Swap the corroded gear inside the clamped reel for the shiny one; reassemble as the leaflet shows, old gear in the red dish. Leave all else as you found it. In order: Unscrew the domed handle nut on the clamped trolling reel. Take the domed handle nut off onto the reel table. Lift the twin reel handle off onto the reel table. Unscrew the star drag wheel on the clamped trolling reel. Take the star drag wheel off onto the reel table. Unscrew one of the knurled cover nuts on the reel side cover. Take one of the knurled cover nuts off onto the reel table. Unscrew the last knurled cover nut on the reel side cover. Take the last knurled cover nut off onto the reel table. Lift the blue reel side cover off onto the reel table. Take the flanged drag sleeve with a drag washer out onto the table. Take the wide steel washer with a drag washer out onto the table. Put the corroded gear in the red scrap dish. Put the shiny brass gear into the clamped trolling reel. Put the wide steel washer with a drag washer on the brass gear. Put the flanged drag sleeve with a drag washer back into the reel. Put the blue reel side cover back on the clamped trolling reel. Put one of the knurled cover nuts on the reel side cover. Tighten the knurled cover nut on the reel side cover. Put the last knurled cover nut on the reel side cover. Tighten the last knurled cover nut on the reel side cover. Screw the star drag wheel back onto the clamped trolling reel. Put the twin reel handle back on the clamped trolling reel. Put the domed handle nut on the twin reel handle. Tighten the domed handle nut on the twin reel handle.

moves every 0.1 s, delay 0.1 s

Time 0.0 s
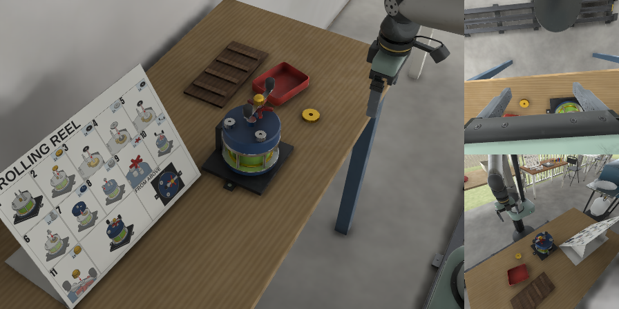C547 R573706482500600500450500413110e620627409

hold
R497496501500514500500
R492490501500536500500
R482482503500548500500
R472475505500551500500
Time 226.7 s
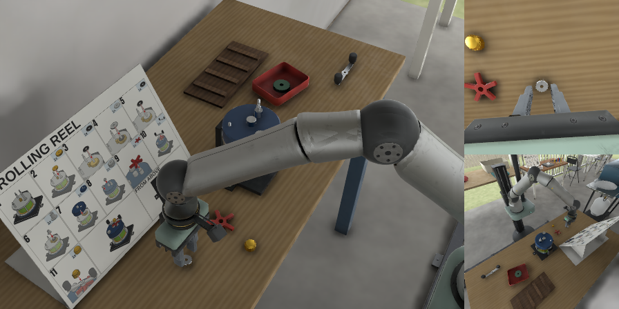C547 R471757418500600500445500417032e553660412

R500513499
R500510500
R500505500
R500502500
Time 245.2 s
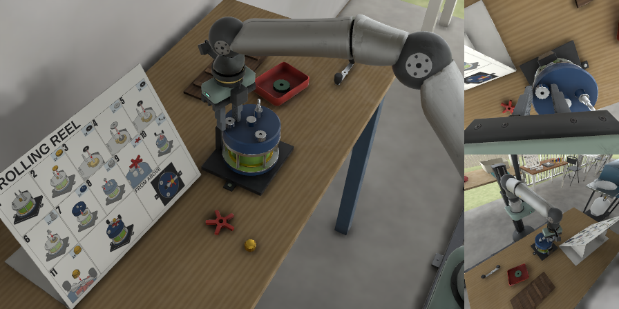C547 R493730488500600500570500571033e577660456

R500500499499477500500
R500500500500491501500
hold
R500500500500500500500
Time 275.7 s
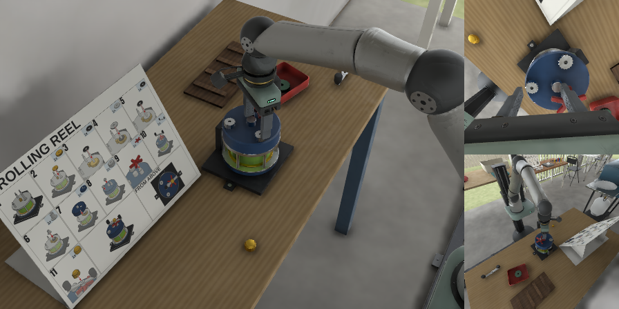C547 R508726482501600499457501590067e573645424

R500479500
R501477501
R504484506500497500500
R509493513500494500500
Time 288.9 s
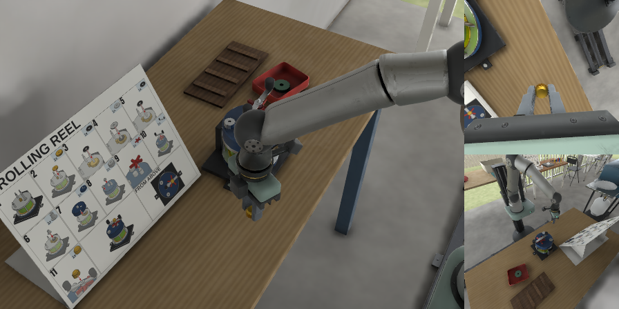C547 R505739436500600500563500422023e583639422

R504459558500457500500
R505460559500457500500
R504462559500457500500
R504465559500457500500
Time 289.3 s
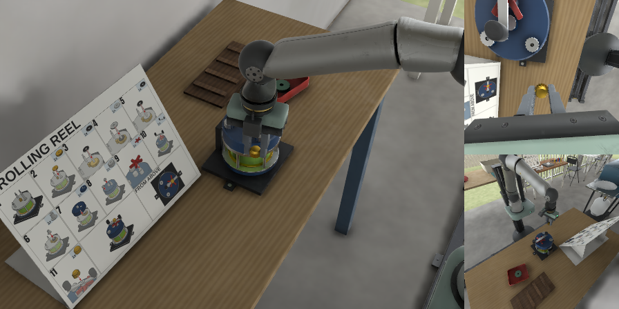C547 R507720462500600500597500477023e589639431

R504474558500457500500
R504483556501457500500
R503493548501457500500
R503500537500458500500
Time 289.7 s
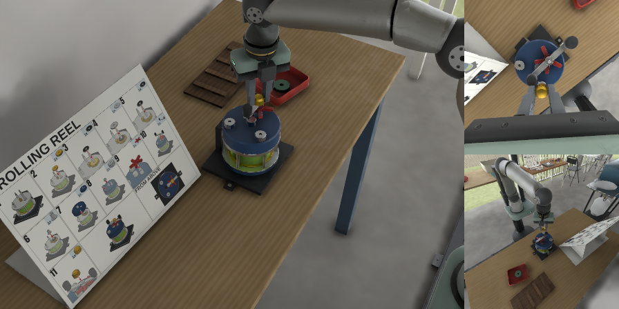C547 R509710487500600500591500542023e589644443

R502508523500462500500
R501515512500470500500
R500516504500483500500
R500513501
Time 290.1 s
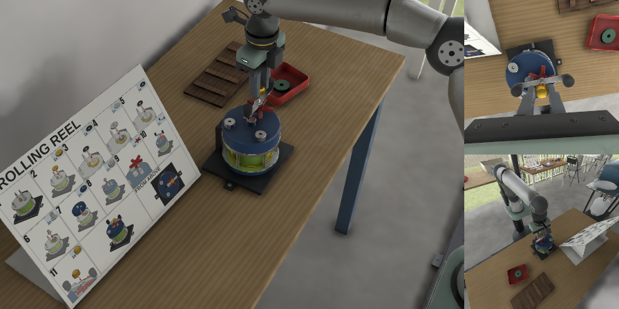C547 R510714496500600500558500581023e588650452

R500507499
hold
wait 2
R500503500
R500507500
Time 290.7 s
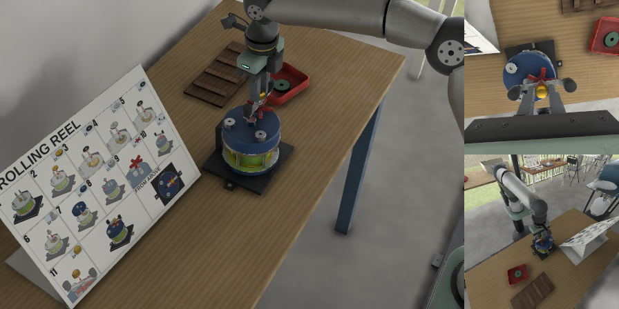C547 R510717496500600500557500582023e588651453

R500508500500499500500
R500506500
R500503500
hold
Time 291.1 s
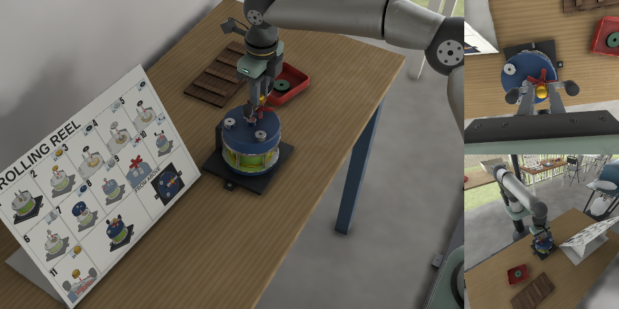C547 R510720496500600500556500583023e588651454

hold
R500501500500525500500
R500501500500550500500
R500501500500557500500
R500501500500558500500
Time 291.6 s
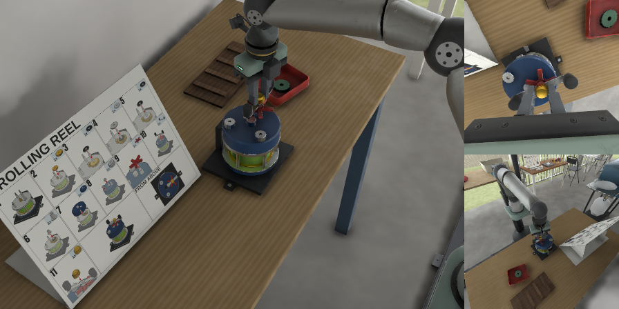C547 R510720496500600500583500556023e587650452

R499501500500558500500
R499501500500558500500
R499501500500558500500
R499501500500558500500
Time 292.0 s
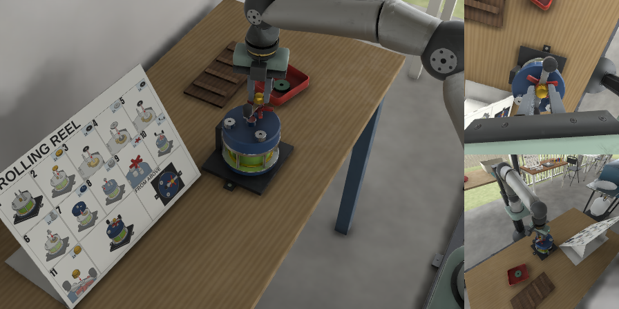C547 R510720496500600500596500471023e584649447

R499501500500558500500
R499501500500557499500
R499501500500557499500
R499501500500558500500
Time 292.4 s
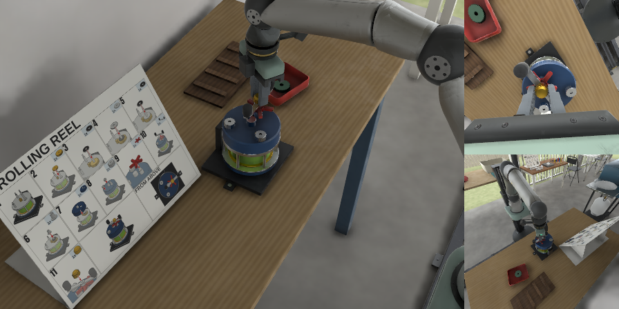C547 R510720496500600500537500407023e581648443

R499501500500558500500
R499501500500558500500
R499501500500558500500
R499501500500558500500
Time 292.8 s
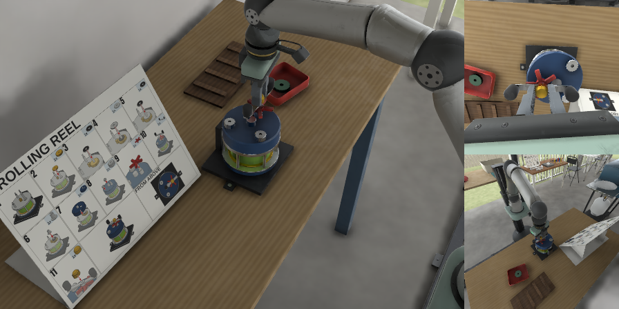C547 R510720496500600500451500413023e578648439

R499501501500558500500
R499501501500558500500
R499501501500557500500
R499501501500557500500
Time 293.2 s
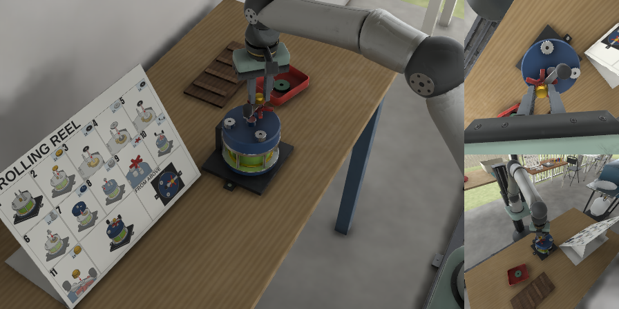C547 R510720496500600500401500484023e575648435

R499501501500558500500
R499501501500558499500
R500501501500558499500
R500501501501558500500
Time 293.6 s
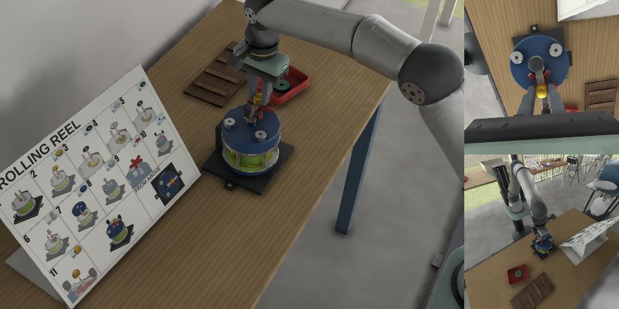C547 R510720496500600499426500567023e571649432

R500500500501558500500
R500500500500557500500
R500500500500557500500
R500500500500556499500
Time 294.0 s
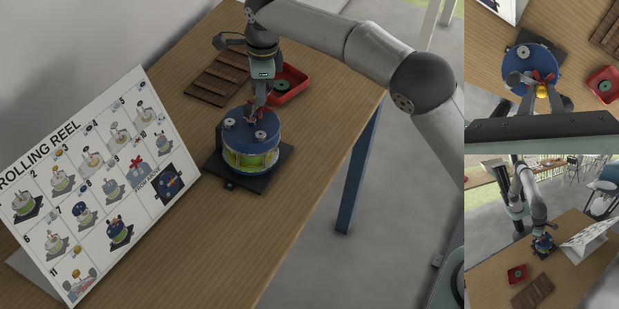C547 R509720496499600500505500600023e568650428

R500500500500544499500
R500500500500530500500
R500500500500516500500
hold
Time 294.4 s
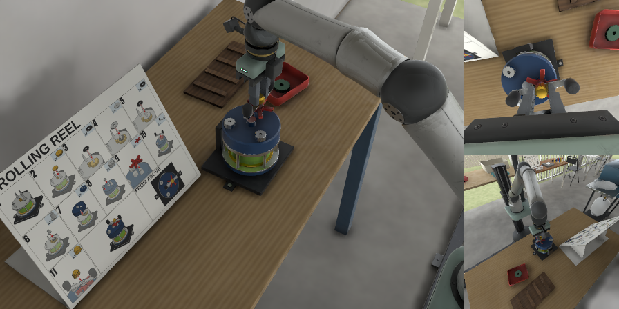C547 R510720496500600500567501575023e565652425

hold
R500500500500500500510
hold
hold
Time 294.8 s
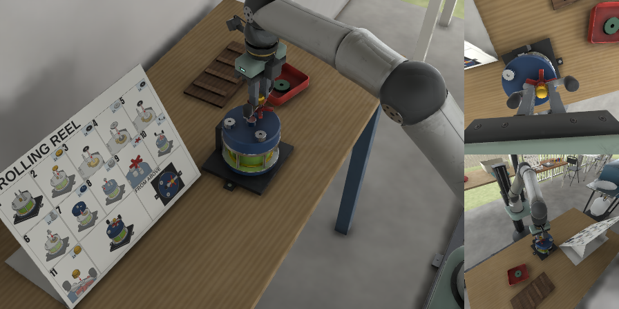C547 R510720496500600500570500571033e565652425

hold
R500500500500496500500
R500501500500475500500
R500500500500453500500
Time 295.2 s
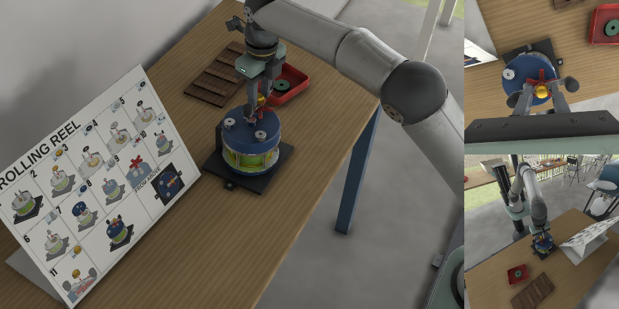C547 R509720496500600500564500577033e565652425

R500500500500444500500
R500500500500443500500
R500500500500442500500
R500499500500442500500
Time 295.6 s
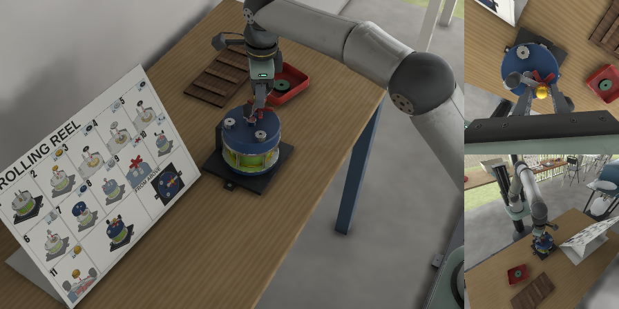C547 R510720496500600500484500599033e568650429

R500499500500442500500
R500500500500442500500
R500501500499442500500
R500500500499443500500
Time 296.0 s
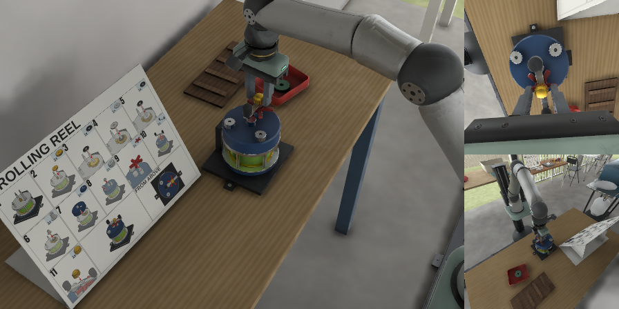C547 R510720496500600500413500549033e572649432

R500500501500443500500
R500500500500442500500
R500500500500442500500
R500500500500442500500
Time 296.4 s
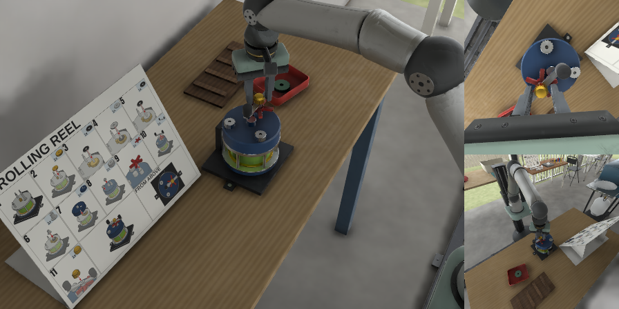C547 R509720496500600500407500463033e575648436

R500500500499442500500
R500500500499443500500
R500500500500443500500
R500500499500442500500
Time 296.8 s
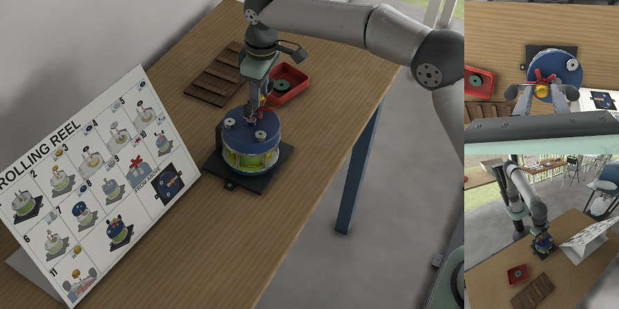C547 R509720496500600500470500405033e579648440

R500500500500442500500
R500500501500442500500
R500500500500442500500
R500500500500443500500
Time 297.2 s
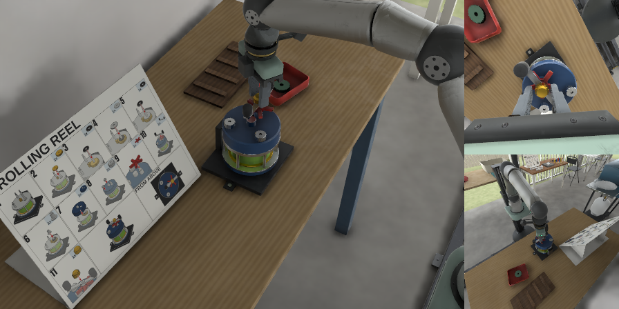C547 R509720496500600500556500417033e582648444

R500500500500443500500
R500500500500442500500
R500500500500442500500
R500500500499442500500
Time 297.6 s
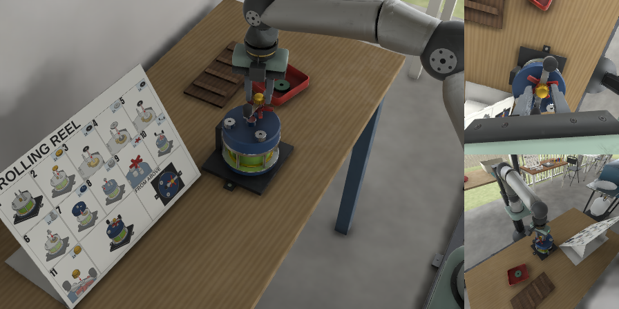C547 R509720496500600500600500491033e585649448

R500501500499442500500
R500500500500444501500
R500500500500456501500
R500500500500470500500
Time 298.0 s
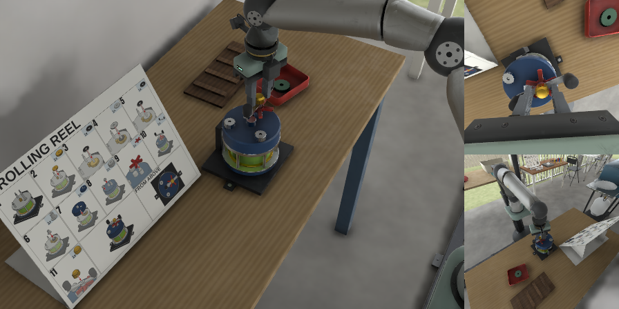C547 R509720496500600500572500570033e588650452

R500500500500485500500
R500500500500495500500
hold
hold
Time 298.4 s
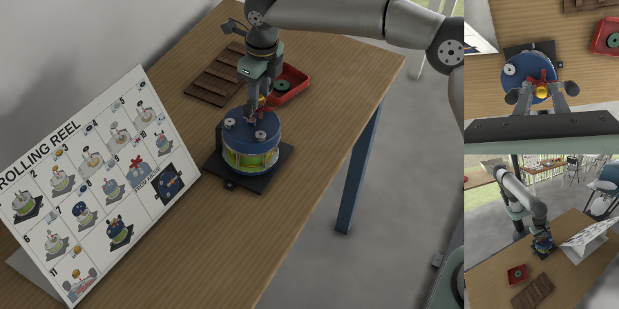C547 R509720496500600500556500583033e588651454

R500500499500501500467
hold
R500500500
hold
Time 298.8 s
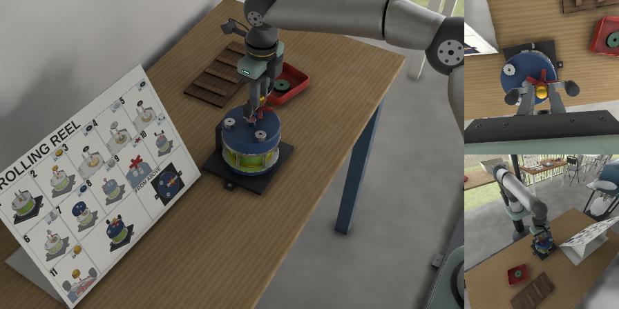C547 R510720496500600500557500582023e588651453

R500500500500504500500
R500500500500525500500
R500500500500547500500
R500500500500556500500
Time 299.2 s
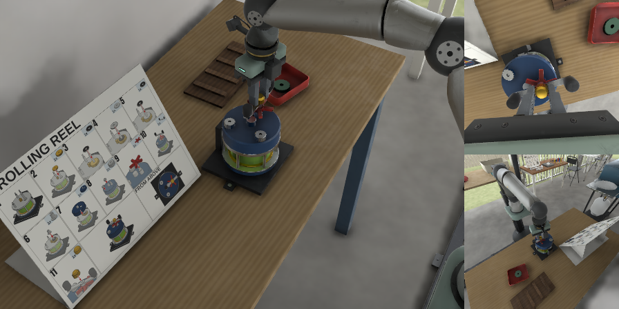C547 R510720496500600500576500564023e588651453

R500500500500557500500
R499500500500557500500
R499500500500558500500
R499500500500558500500
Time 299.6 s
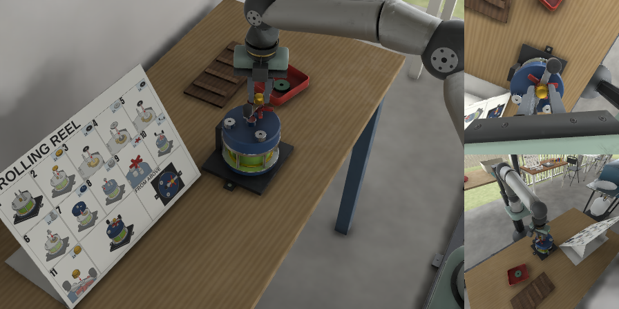C547 R510720496500600500598500482023e585649448

R499500500500558500500
R499500500500558500500
R499500500500558500500
R499500500500557500500
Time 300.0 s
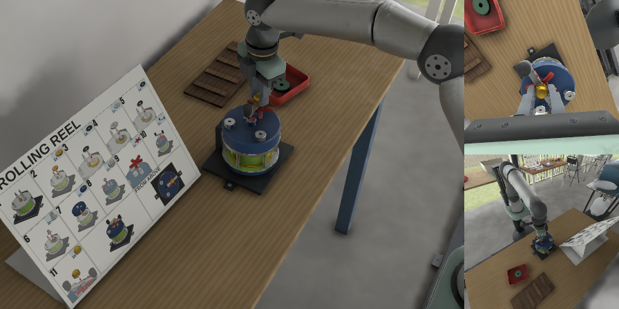C547 R510720496500600500547500412023e582648444

R499500500500557500500
R499500500500558500500
R499500500500558500500
R499500500500558500500
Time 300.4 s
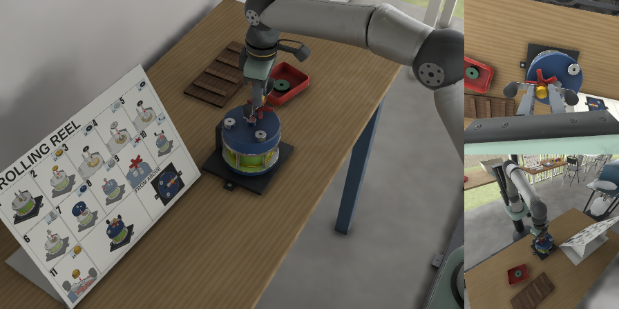C547 R510720496500600500461500408023e579648440

R499500500500558500500
R499500500500558500500
R499500501500558500500
R499500501500558500500
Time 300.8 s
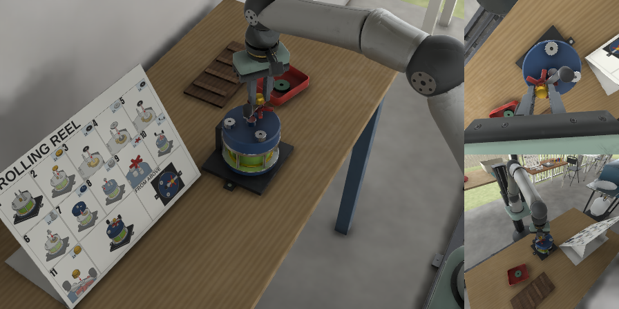C547 R510720496500600500404500473023e576648436

R499500501500558500500
R499500501500558500500
R499500501500557500500
R500500501500557500500
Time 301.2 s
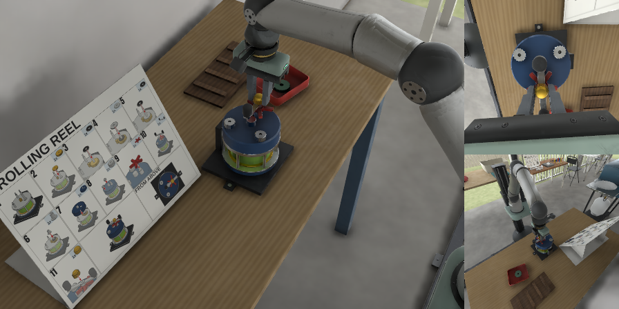C547 R510720496500600500419500558023e572649433

R500500501500558500500
R500500500500558499500
R500500500500558499500
R500500500500558500500
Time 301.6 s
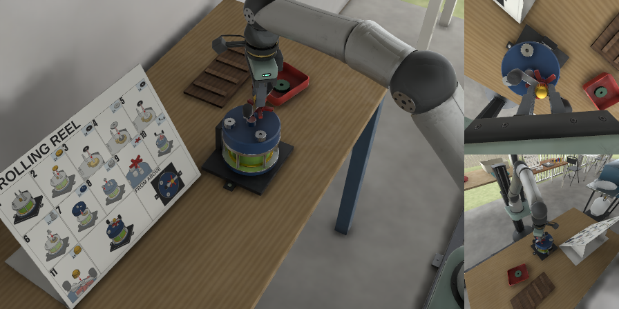C547 R509720496500600500494500600023e569650429

R500500500500555500500
R500500500500544500500
R500500500500531500500
R500500500500516500500
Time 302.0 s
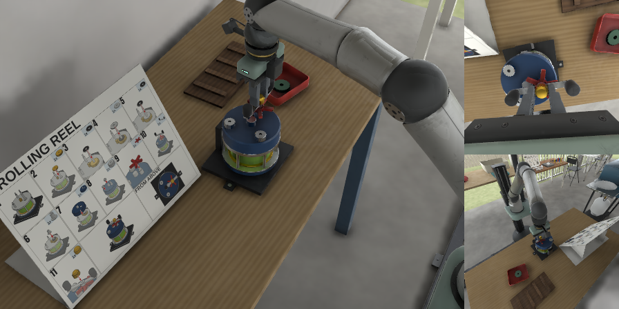C547 R510720496500600500563500577023e565652426

hold
hold
R500500500500500500510
hold
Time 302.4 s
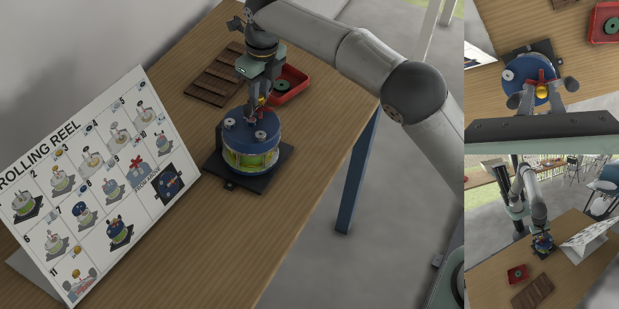C547 R510720496500600500570500571024e565652425

hold
hold
R500500500500496500500
R500500500500475500500
R500500500500453500500
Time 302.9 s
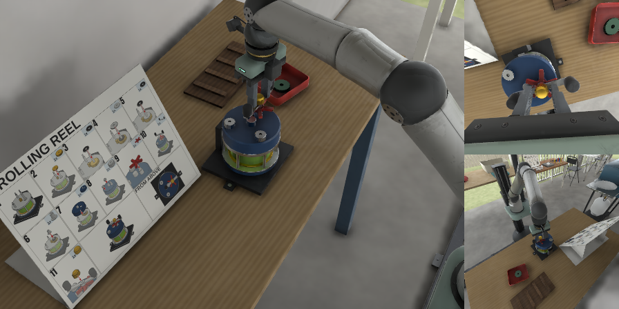C547 R509720496500600500568500573033e565652425

R500500500500444500500
R500499500500442500500
R500500500500442500500
R500500500500443500500
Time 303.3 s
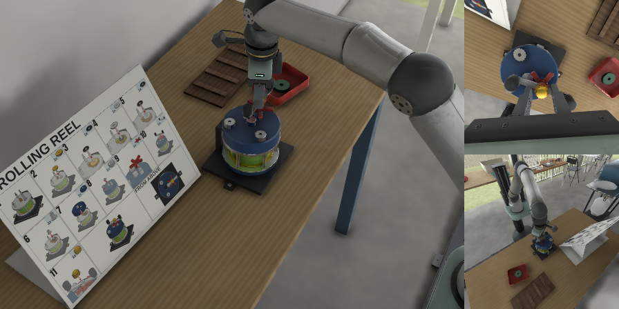C547 R509720496500600500495500600033e568650429

R500500500500443500500
R500500500500442500500
R500500500500442500500
R500500500500442500500
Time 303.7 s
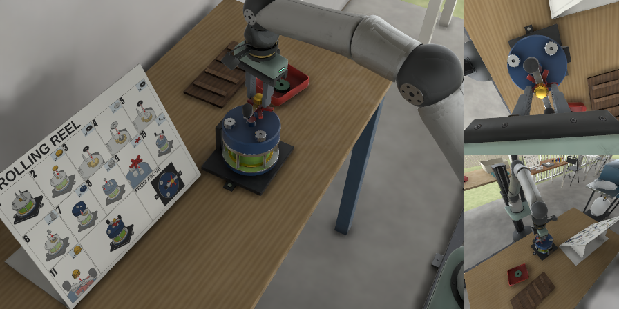C547 R509720496500600500419500559033e572649432

R500500500499442500500
R500500500499442500500
R500500500500443500500
R500499500500443500500
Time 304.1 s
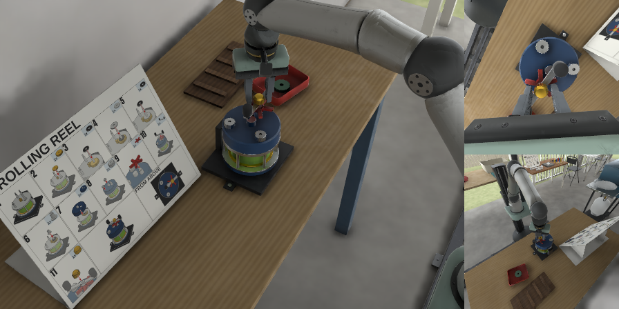C547 R509720496500600500404500474033e576648436

R500500500500442500500
R500501500500442500500
R500500500500442500500
R500500500500442500500
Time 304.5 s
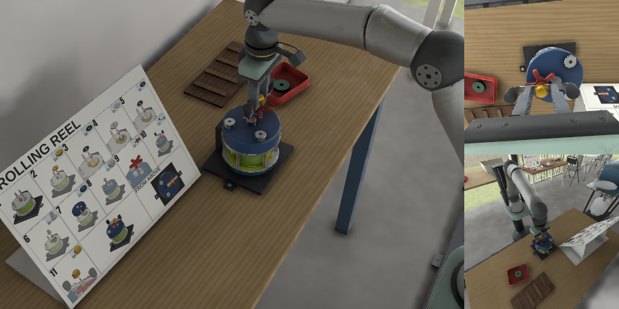C547 R509720496500600500460500408033e579648440

R500500500500443500500
R500500500500443500500
R500500500500442500500
R500500500500442500500
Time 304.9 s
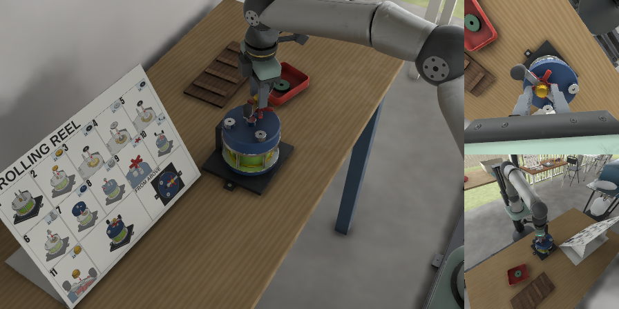C547 R509720496500600500546500411033e582648444

R500500500500442500500
R500500500500442500500
R500500500500442500500
R500500500500443500500
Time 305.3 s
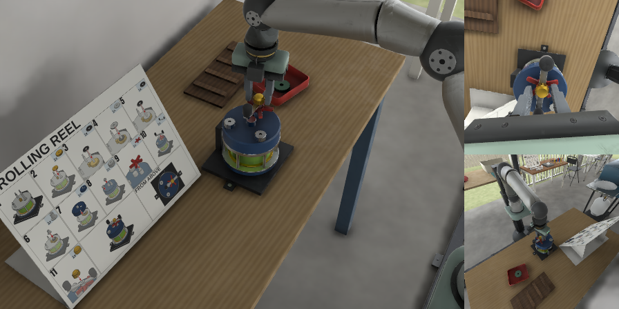C547 R509720496500600500598500481033e585649448

R500500500500443500500
R500500500500444500500
R500500500499456500500
R500500500499470500500
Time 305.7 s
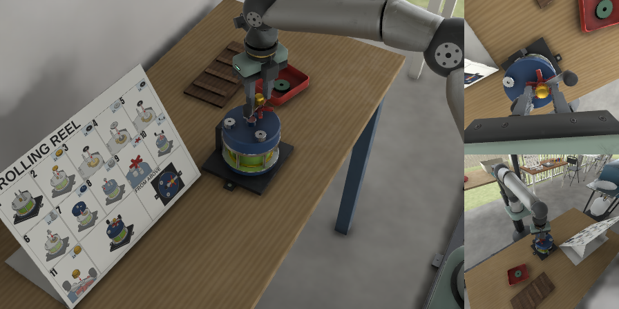C547 R509720496500600500577500563033e587650452

R500500500500484500500
R500500500
hold
hold
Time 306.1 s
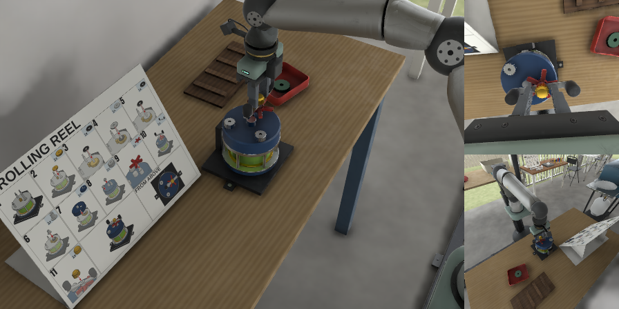C547 R509720496500600500556500583033e588651454

R500500500500500500467
hold
hold
hold
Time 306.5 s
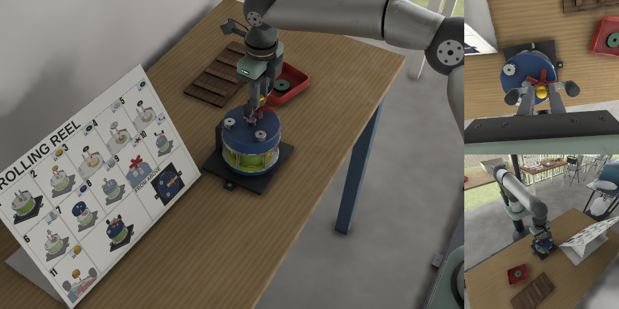C547 R509720496500600500556500583023e588651454

R500500500500514500500
R500500500500537500500
R500500500500553500500
R500500500500557500500
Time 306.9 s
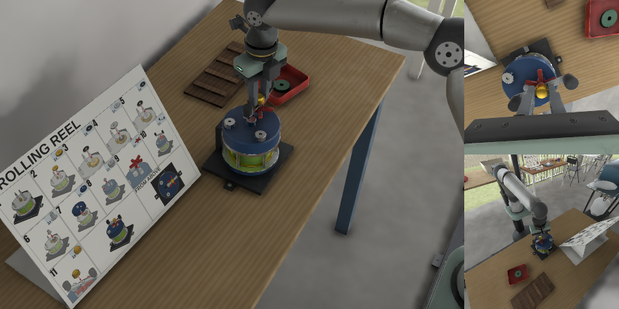C547 R510720496500600500583500556023e587651452

R500500499500558500500
R499500499500558500500
R499500499501557500500
R499500499501557500500
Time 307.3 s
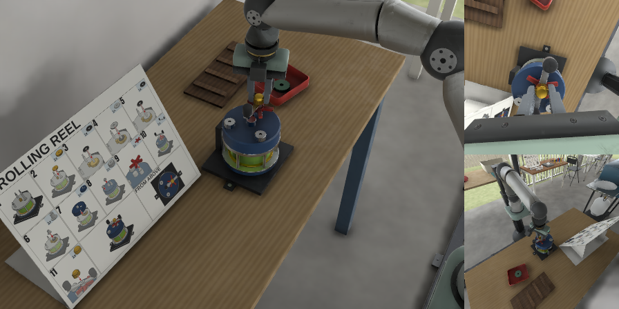C547 R510720497500600500596500471023e585649448

R499500500500558500500
R499500500500558500500
R499500500500558500500
R498500500500558500500
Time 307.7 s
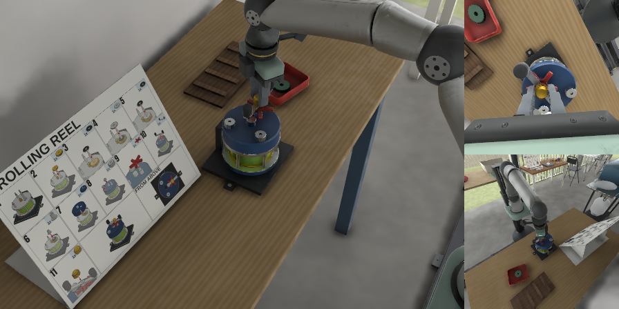C547 R510720496500600500537500407023e582648444

R498500500500558500500
R498500500500558500500
R498500500501558500500
R498501500501557500500
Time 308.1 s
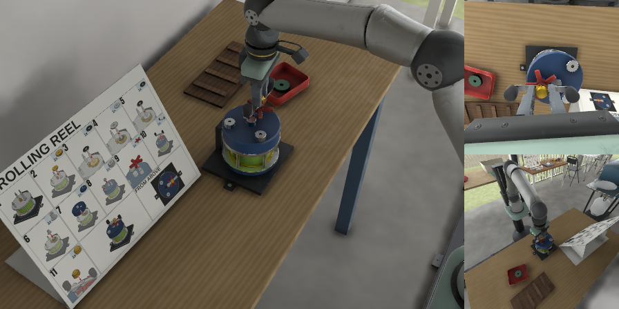C547 R510720496500600499451500413023e579648440

R499501501501557500500
R499500501501558500500
R499500501501558500500
R499501501501558500500
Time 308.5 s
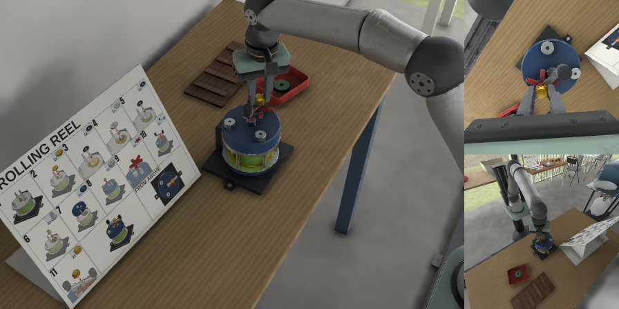C547 R510720496500600500401500484023e575648436

R499501501500558500500
R499501501500558500500
R500501501501558500500
R500500501500558499500
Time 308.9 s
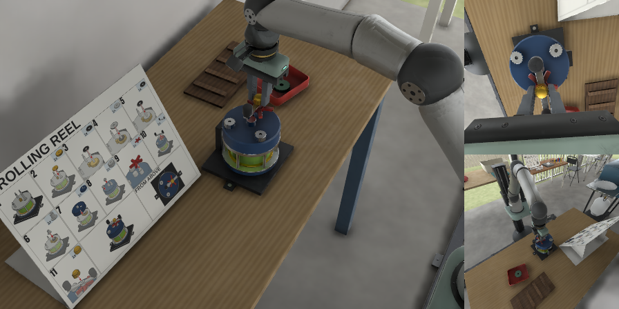C547 R509720496500600500426500567023e572649432

R500500501500558499500
R500501501501558500500
R500501500501557500500
R500501500500557500500
